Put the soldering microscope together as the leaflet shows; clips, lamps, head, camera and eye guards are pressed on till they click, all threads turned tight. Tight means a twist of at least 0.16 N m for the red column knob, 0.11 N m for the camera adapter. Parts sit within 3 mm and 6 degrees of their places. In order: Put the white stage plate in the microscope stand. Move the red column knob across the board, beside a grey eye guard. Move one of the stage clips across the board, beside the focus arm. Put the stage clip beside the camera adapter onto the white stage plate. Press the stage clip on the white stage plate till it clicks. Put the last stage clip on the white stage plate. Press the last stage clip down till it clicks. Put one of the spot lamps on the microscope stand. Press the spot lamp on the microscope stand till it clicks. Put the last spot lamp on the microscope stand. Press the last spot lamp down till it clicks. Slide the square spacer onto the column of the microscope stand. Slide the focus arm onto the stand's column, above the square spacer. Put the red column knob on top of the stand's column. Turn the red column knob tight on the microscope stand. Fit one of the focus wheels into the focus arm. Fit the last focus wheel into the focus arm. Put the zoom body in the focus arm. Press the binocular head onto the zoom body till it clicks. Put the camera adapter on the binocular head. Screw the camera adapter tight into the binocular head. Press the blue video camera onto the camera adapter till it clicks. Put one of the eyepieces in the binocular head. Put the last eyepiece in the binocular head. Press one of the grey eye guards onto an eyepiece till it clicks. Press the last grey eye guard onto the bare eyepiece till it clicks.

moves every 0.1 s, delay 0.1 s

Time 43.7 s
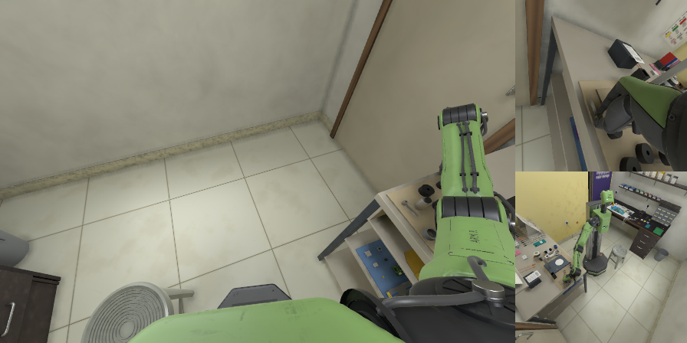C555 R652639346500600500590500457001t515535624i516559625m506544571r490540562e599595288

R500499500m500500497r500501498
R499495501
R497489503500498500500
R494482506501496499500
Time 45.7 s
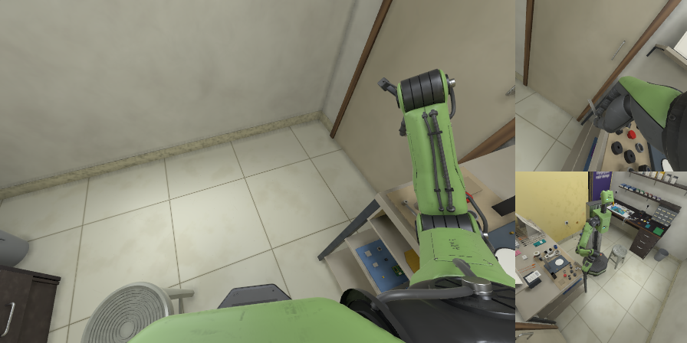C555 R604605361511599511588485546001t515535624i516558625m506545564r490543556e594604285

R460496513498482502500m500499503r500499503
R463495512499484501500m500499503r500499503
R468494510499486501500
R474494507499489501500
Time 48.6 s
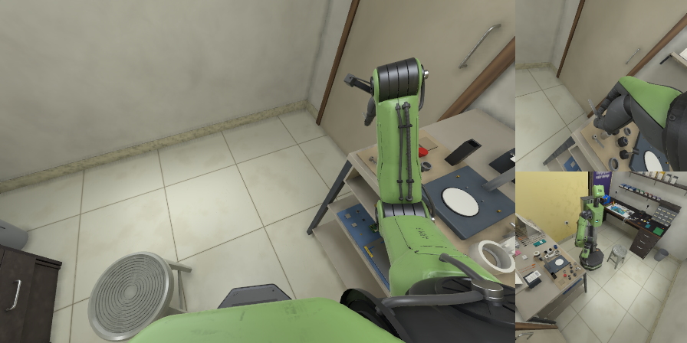C555 R580602367505599510566489574001t515535624i516559625m506544567r490542560e578609295

B500500439
B500500433
R501499499 B500500428
B500500424
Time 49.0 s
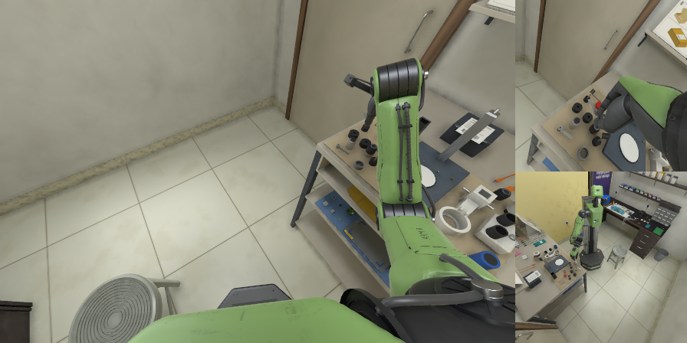C555 R581602367505599510566489574001t515535624i516559625m506544567r490542560e580609292

B500500421
B500500419
B500500419
B500500420
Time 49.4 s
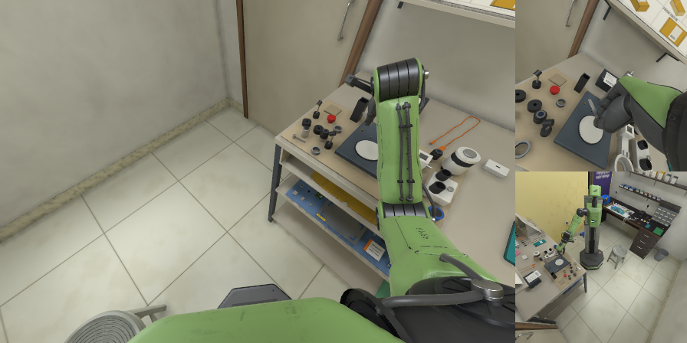C555 R581602367505599510567489574001t515535624i516559625m506544567r490542560e580609292

B500500423
B500500425
B500500430
B500500436
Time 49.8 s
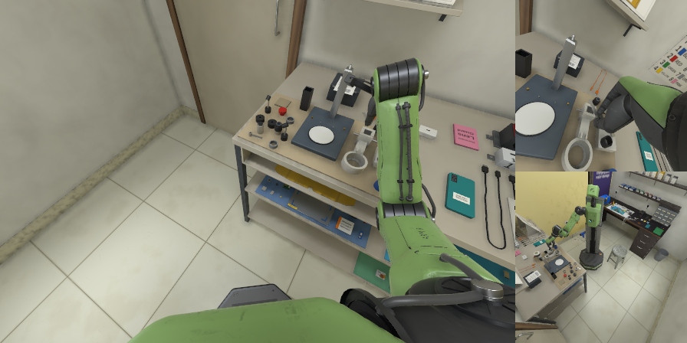C555 R581602367505599510567489574001t515535624i516559625m506544567r490542560e578609294

B500500444
B500500451
R499500500 B500500460
B500500468
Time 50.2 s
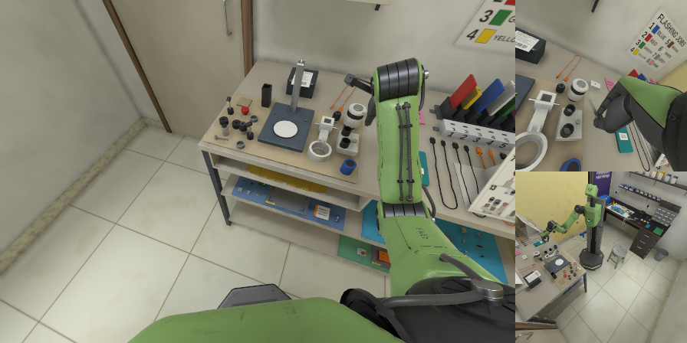C555 R581602368505599510566489574001t515535624i516559625m506544567r490542560e579609293

B500500478
B500500488
R499500500
hold
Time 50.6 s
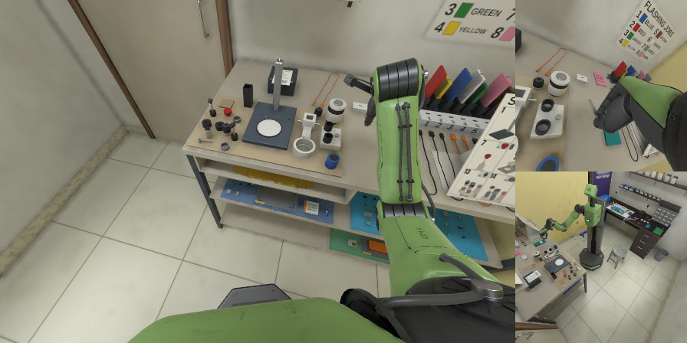C555 R580602368505599510566489574001t515535624i516559625m506544567r490542560e578609294

hold
hold
hold
R493504501499497500500
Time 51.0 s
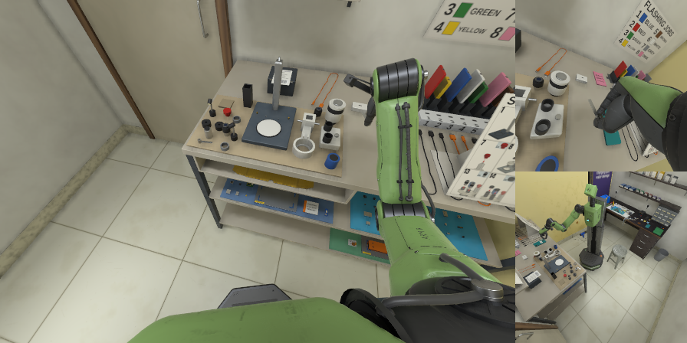C555 R580602368505599510566489574001t515535624i516559625m506544567r490542560e578609294

R486509501498494500500
R480514501497491500500
R474517501497489500500
R467520501497486500500
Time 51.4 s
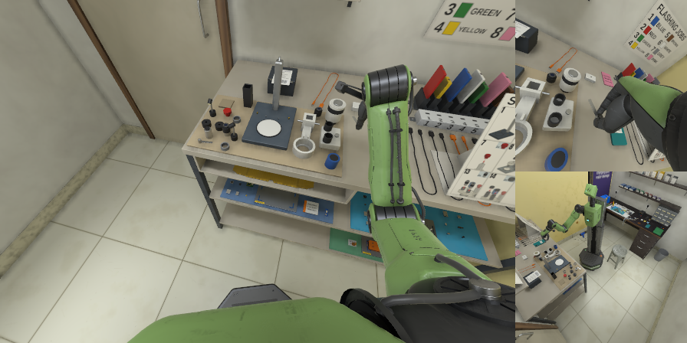C555 R572608368503600507556493582001t515535624i516559625m506544567r490542560e572613293

R463522500497484500500
R460523499496483501500
R458522498497482501500
R457522496498482501500
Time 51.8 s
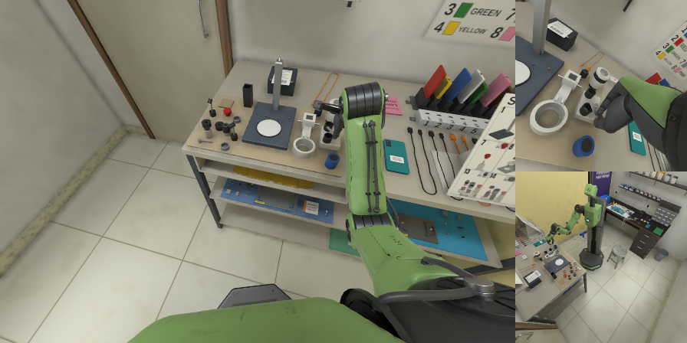C555 R558616367502600503537497593001t515535624i516559625m506544567r490542560e564618291

R457520495498483501500
R456519494499483501500
R455518493499483502500
R457517492500484502500
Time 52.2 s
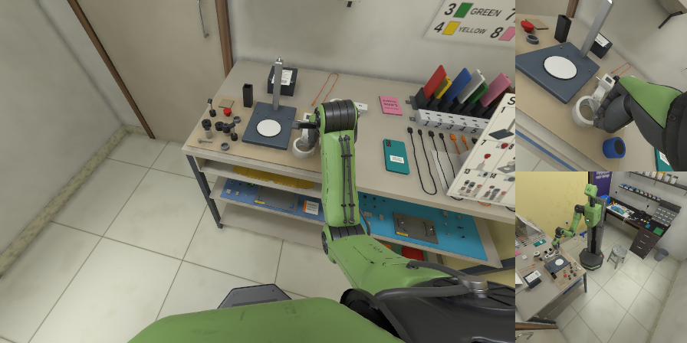C555 R537626364500600501508499600001t515535624i516559625m506544567r490542560e547625285

R461516491501485501500
R469517493501488501500
R477518495500491501500
R484516496500495501500
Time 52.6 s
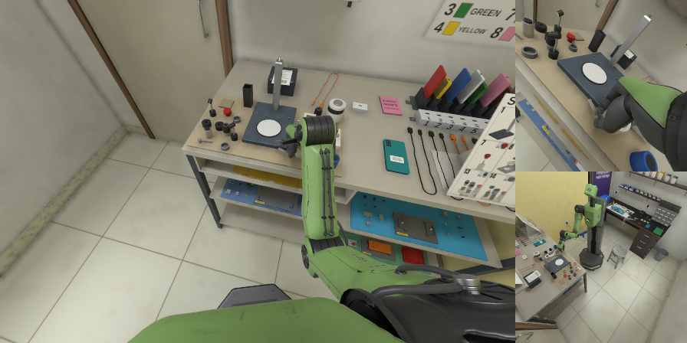C555 R524634361499600501490499599001t515535624i516559625m506544567r490542560e537629279

R490512497500497501500
R496506499
hold
hold
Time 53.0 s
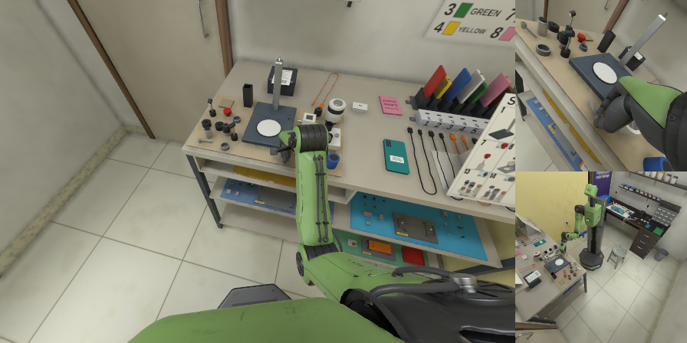C555 R521637361498600501487499599001t515535624i516559625m506544567r490542560e535630277

hold
hold
R500500499
hold
hold
R500499500
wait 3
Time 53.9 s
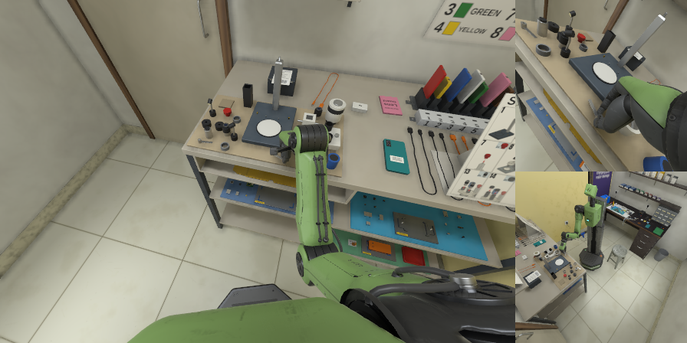C555 R521637360498600501487499599001t515535624i516559625m506544567r490542560e535630277

R500501501501500500500
R500501502
hold
R500500500
R500502500
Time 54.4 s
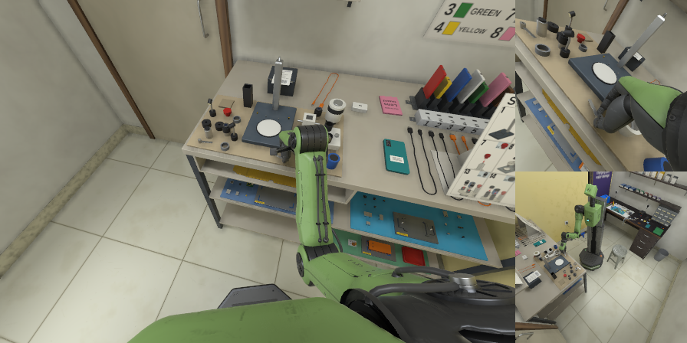C555 R521637361498600502487498599001t515535624i516559625m506544567r490542560e535630276

R500504500
R500505500
hold
R500502500
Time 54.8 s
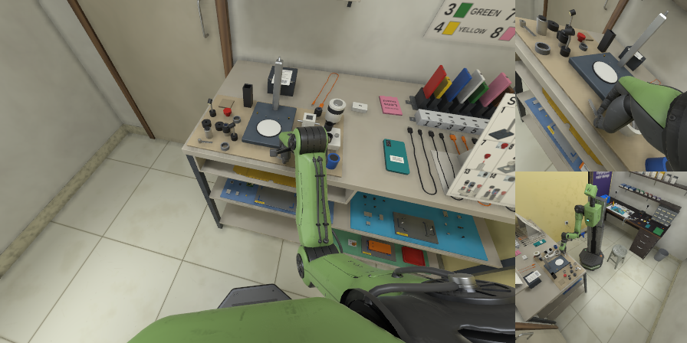C555 R521639361498600502487498599001t515535624i516559625m506544567r490542560e536630276

hold
hold
hold
hold
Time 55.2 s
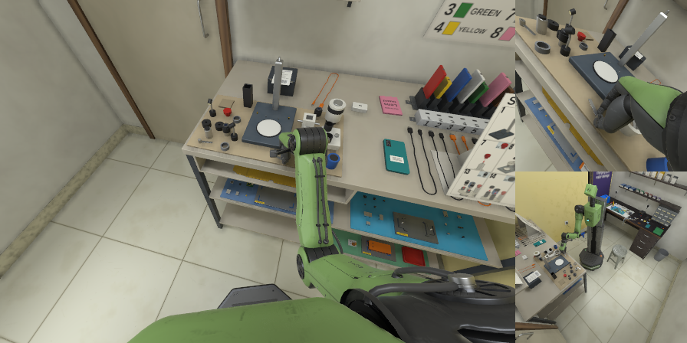C555 R521639361498600502487498599001t515535624i516559625m506544567r490542560e536630276

hold
R500500499
hold
hold
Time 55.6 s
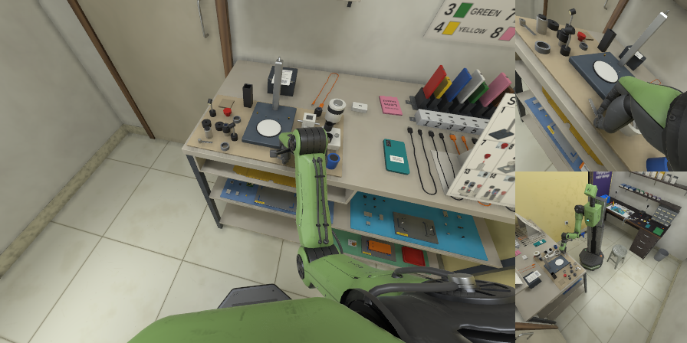C555 R521639361498600502487498599001t515535624i516559625m506544567r490542560e536630275

hold
Rt500501500i500498499
Rt501500500i500499500
Rt500498500i500502500
Rt500497500i500503500
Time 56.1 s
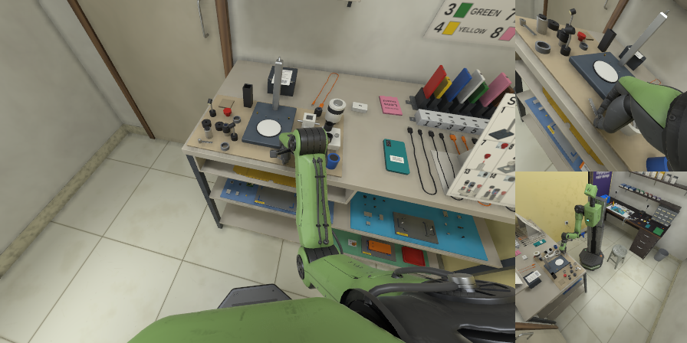C555 R521639361498600502487498599003t515534624i516559625m506544567r490542560e536630275

Rt500496500i500504500
Ri499504500m500500501r500500501
Rt500497500i499503500m500499503r500499503
Rm500499504r500499505
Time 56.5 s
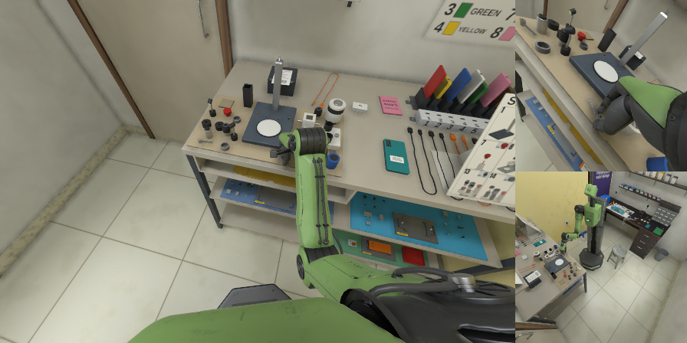C555 R521639361498600502487498599008t515530624i515563625m506544568r490542561e536630275

Ri500501500m500499504
Rm500500502r500499503
Rm500500502
Rm500501502
Rr500500501
R502497500500501500500
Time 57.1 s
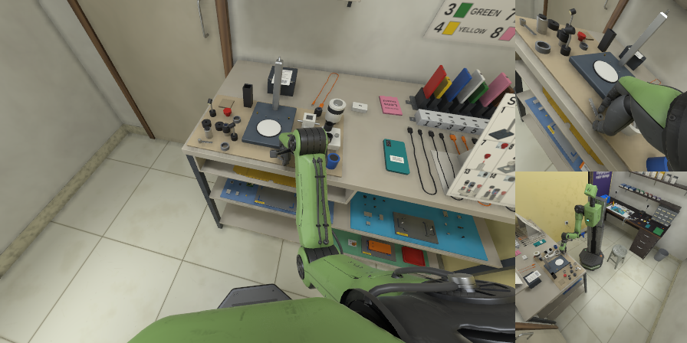C555 R521639361498600502487498599010t515529624i515565625m506543573r490540565e536630275

R506490499500502500500m500500501
R513484498501504500500
R520482497502507499500
R529482494503510499500
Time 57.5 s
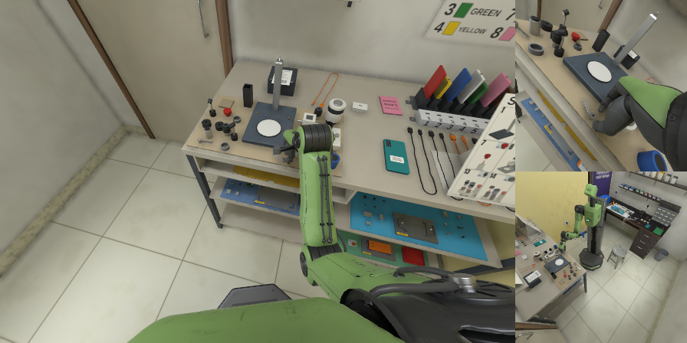C555 R525634360498600503492497600010t515529624i515565625m506543574r490540566e538630277

R537482491504512498500
R541482489505513497500
R541481487505514497500
R538481486506514498500
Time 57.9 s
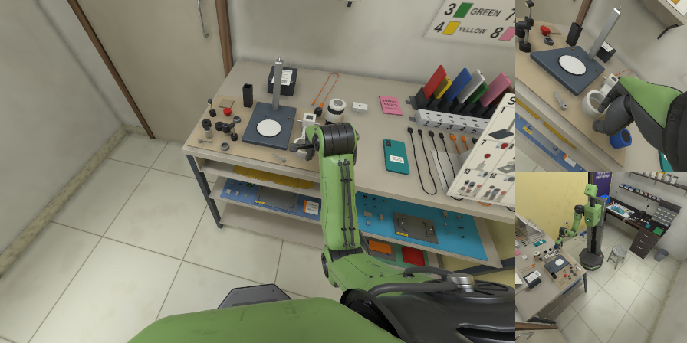C555 R541626356502599510510490599010t515529624i515565625m506543574r490540566e550630276

R533481487506512498500
R526483488505509498500
R520485490505507498500
R513490493503505499500
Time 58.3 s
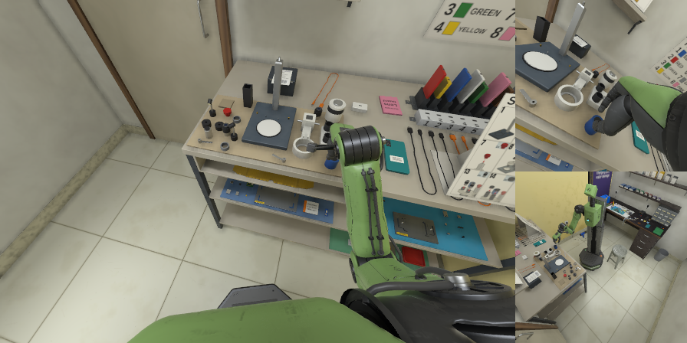C555 R555618351507598519527480594010t515529624i515565625m506543574r490540566e568628272

R506496497
hold
hold
hold
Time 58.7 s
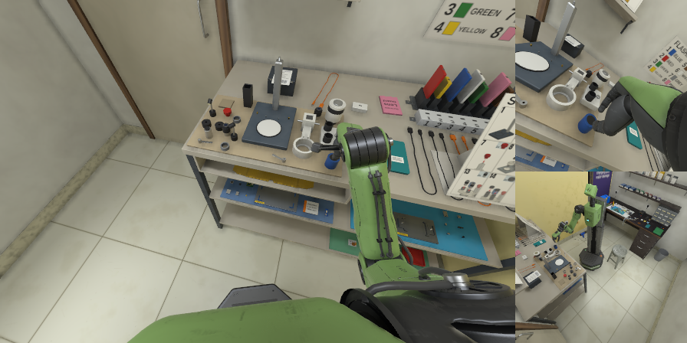C555 R557617350508598519529479594010t515529624i515565625m506543574r490540566e570627272

B500500502
B500500509
B500500520
B500500531
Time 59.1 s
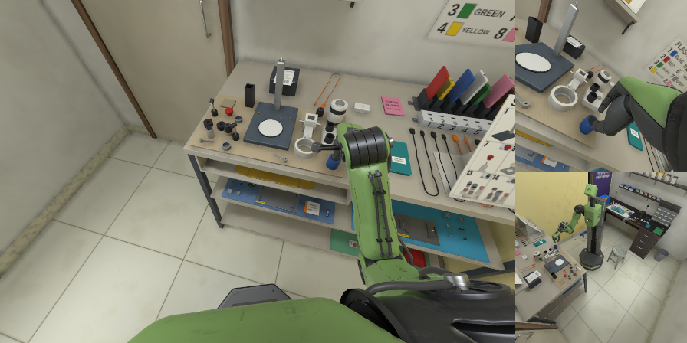C555 R557617350508598519529479594010t515529624i515565625m506543574r490540566e570627272

B500500540
R499500500 B500500549
B500500557
B500500564
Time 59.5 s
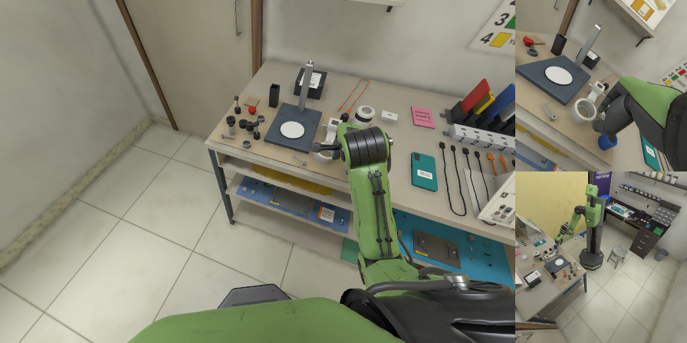C555 R557617350508598519529479594010t515529624i515565625m506543574r490540566e570627271

B500500570
R499499500 B500500574
B500500577
B500500579
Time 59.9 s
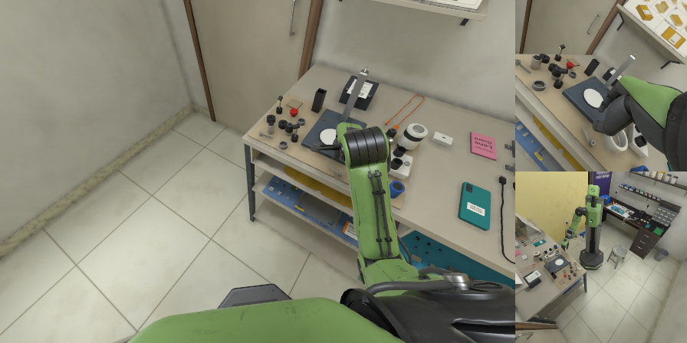C555 R556617350508598519529479594010t515529624i515565625m506543574r490540566e569627272

B500500580
B500500579
B500500577
B500500573
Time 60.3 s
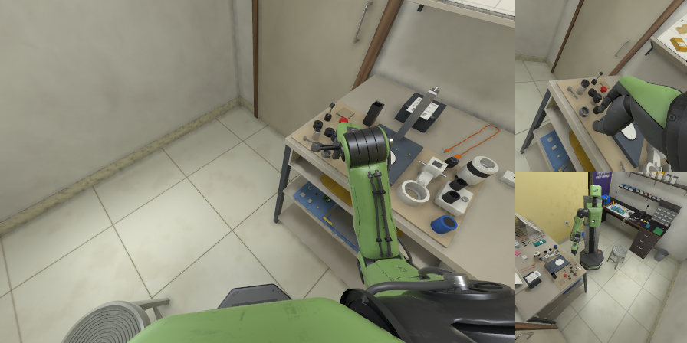C555 R556617350508598519529480594010t515529624i515565625m506543574r490540566e569627272

B500500568
R500500500 B500500561
B500500554
B500500545
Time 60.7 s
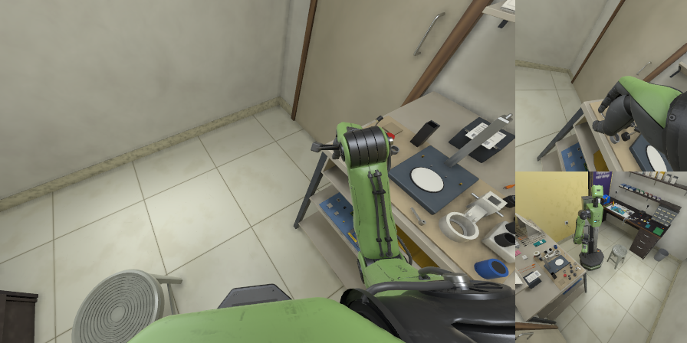C555 R557617350508598519529479594010t515529624i515565625m506543574r490540566e569627272

B500500536
B500500527
B500500516
R501500499 B500500506
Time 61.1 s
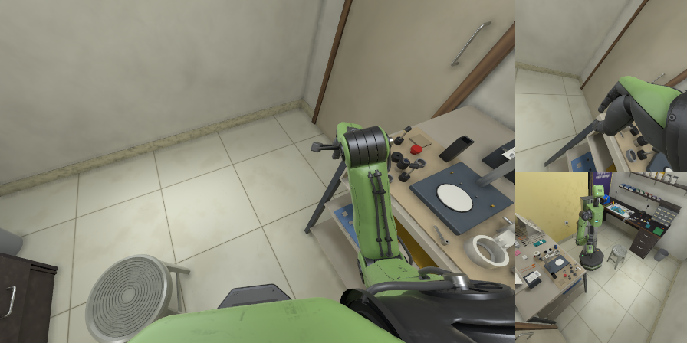C555 R557617350508598519529479594010t515529624i515565625m506543574r490540566e569627272

hold
hold
hold
R501500501
R507503505498502500500
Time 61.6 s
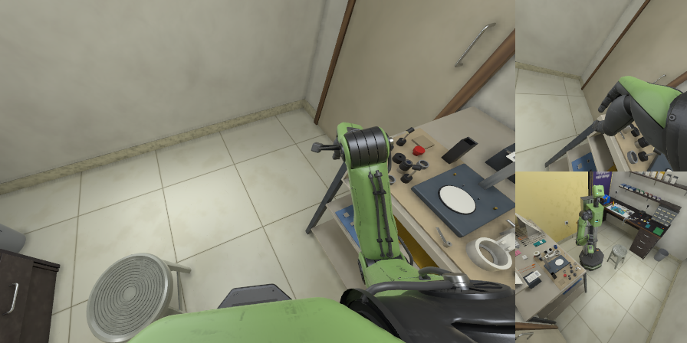C555 R557617350508598519529479594010t515529624i515565625m506543574r490540566e570627272

R514506510496505499500
R522508515495507499500
R529509518494509499500
R537510519492512498500
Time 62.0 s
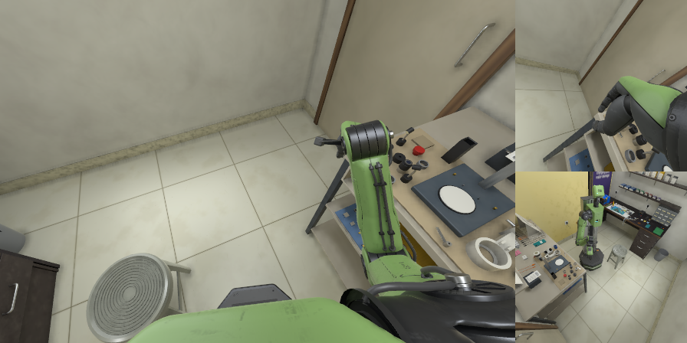C555 R563619354510599514535484592010t515529624i515565625m506543574r490540566e572625275

R544511519492514498500
R547510517492515499500
R546509513493515499500
R540510509494513499500
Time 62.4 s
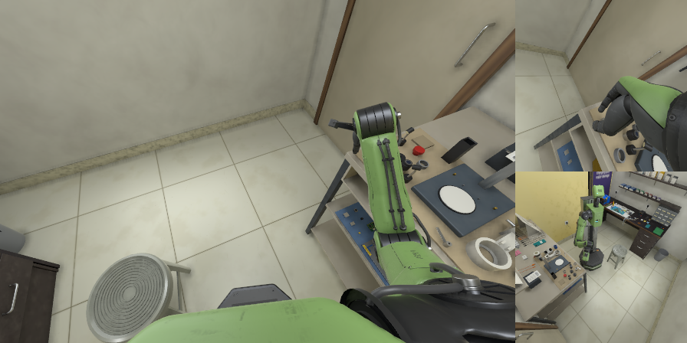C555 R580624362514599499552494585010t515529624i515565625m506543574r490540566e578618282

R532512505495510499500
R522514502497506499500
R514514500499503499500
R506509499
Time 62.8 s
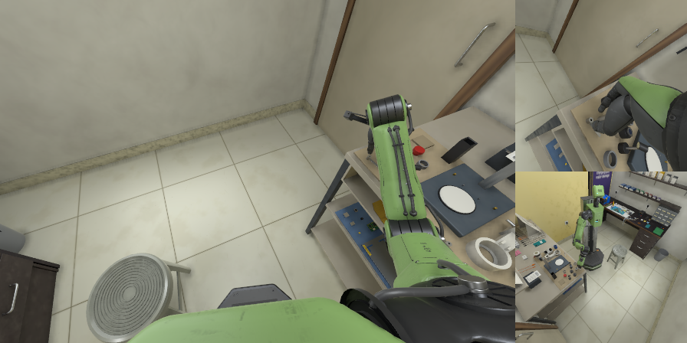C555 R594629364513599489564500577010t515529624i515565625m506543574r490540566e582614285

hold
R500500500
hold
R500501500
R500507500
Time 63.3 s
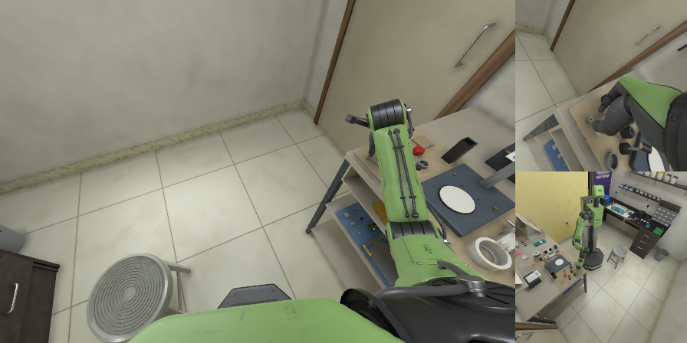C555 R596631364513598489565500576010t515529624i515565625m506543574r490540566e583614284

R499513501500499500500
R499514501500498500500
R499512500
R499509500500499500500
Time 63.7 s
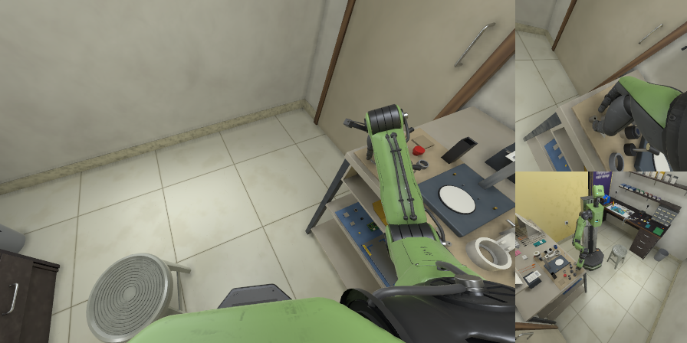C555 R596636365513598489564500577010t515529624i515565625m506543574r490540566e582615282

R499506500500499500500
R500503500
hold
R500500500
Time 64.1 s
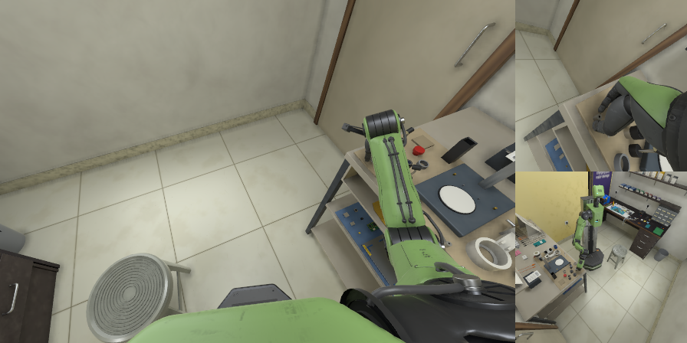C555 R595639365513599489563500578010t515529624i515565625m506543574r490540566e582616281

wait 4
R499499500
hold
hold
hold
Rt500504500i500496500
hold
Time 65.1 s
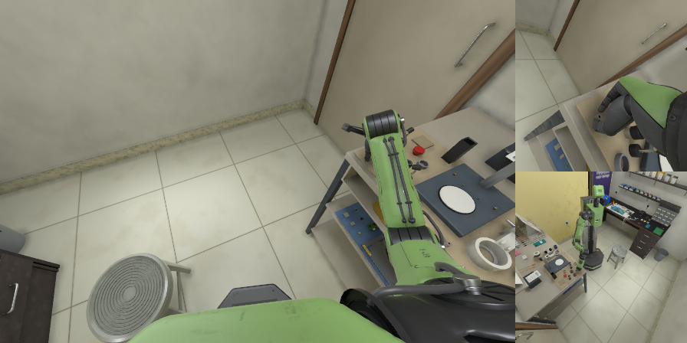C555 R595639365513599489563500578009t515530624i515564625m506543574r490540566e582616281

Rt500504500i500495500
Ri500498500
Rt500503499i500496499m500500499r500500499
Rt500502500i500498500m499500500r499500500
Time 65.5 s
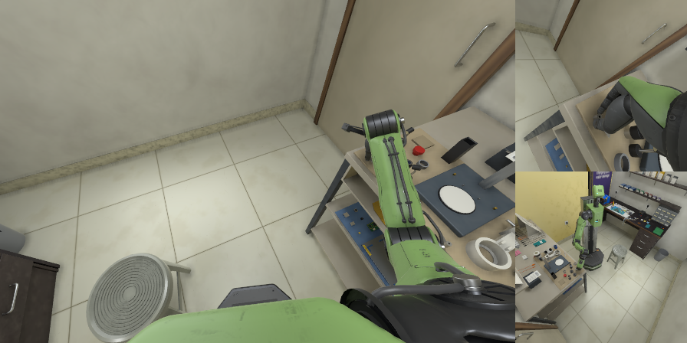C555 R595639365513599489563500578003t515533624i516560625m506543574r490540566e582616281

Ri500497499
Rt500506499i501493498m500500498r500500498
Rt500507498i501492498m501500497r501500497
Rt501509497
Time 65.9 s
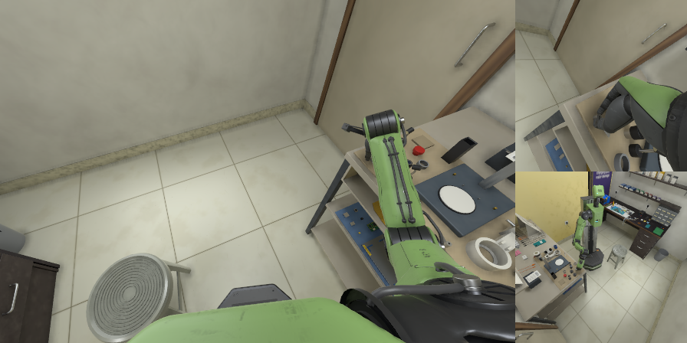C555 R595639365513599489563500578001t515534624i516558625m506543573r490540565e582616281

Ri501493498m500500497r500500497
Ri501492498m500500497r500500497
Rt501507498m500500497
R500498499500501500500m500500497r500500497
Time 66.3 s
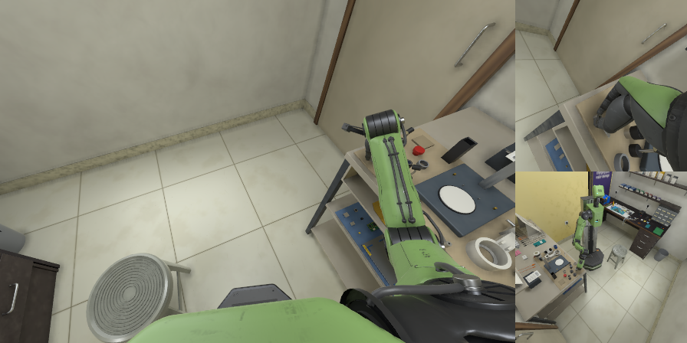C555 R595639365513599489563500578000t515535624i516558626m507544569r490540561e582616281

R499494497500502500500
R499490492501504500500t501505499i501494498m500500497r500501498
R498487487503506500500t501504499i501496498m500501498
R497489480504508500500t500503500m500501500r500501500
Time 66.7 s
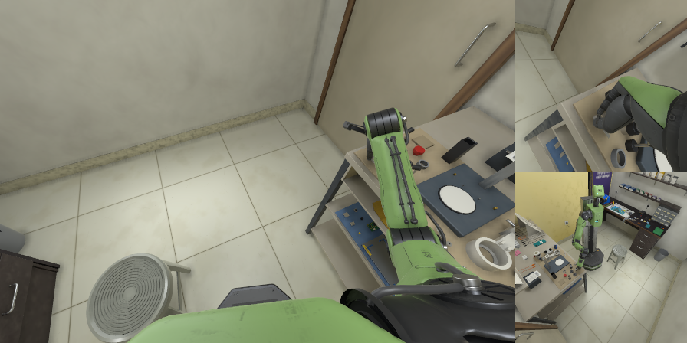C555 R595635361512599491567499574001t515534624i516557626m507544566r490541558e584616280

R496493474505509500500t500502499i500498499m500500502r500500502
R496495473505509500500t500505499i500495499
R495497476504508501500t501509497i501493498m500499500r500500501
R496499484502505501500i501492498m500500498r500501498
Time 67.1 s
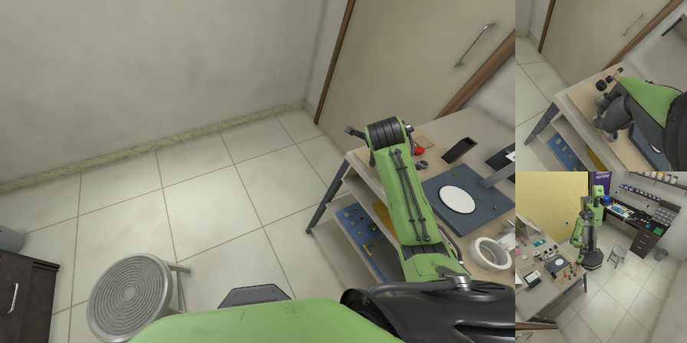C555 R593632351511599497576494564001t515535624i516558626m507544567r490541560e588617272

R498500493t501508498m500500497
Rt500506499i501493498m500501498
Rt500505499i501494498
R500500500500500500500t501504499i501496499m500500501
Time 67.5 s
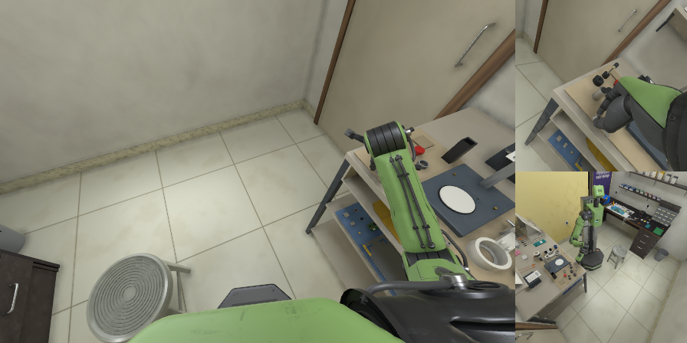C555 R593632349511599497577494563002t515535624i516557626m507545565r490542558e589617270

R500498500t500503499i500497499m500499502r500499502
R500491500i500498499m500499503r500499503e500492500
R500483500t500502499m500500504r500499503e500483500
R500476500r500500503e500478501
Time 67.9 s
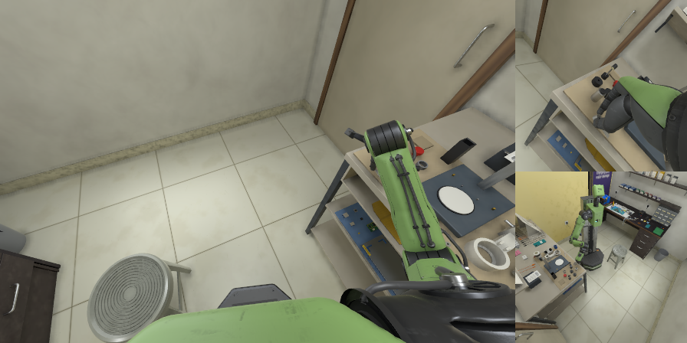C555 R593632349511599497577494563002t515534624i516558626m507544567r490541560e589618270

R500473500m499500503e500477503
R500475500t501507498i501494498m499500501e500478502
R500478500t501509498i501492498m500500498r500500498e500479500
R500479499m500500497e500479500
